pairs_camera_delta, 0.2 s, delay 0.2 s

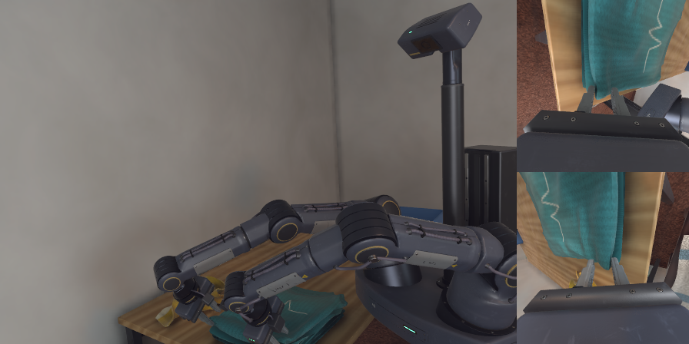R -130 406 1147, 42 68 60, -42 73 -53, 31. L 54 414 1011, 42 69 59, 42 -73 54, 31. Base. Camera 1404, -8 -99 -15

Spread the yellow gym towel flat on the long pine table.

R: position x=-16 y=-35 z=-23 rotation rx=-8.1 ry=-0.2 rz=+6.0 grip=-1 | L: position x=-16 y=-35 z=-23 rotation rx=-7.6 ry=-0.3 rz=+6.0 grip=+4 | base forward=+0 left=+0 turn_left=+0.0
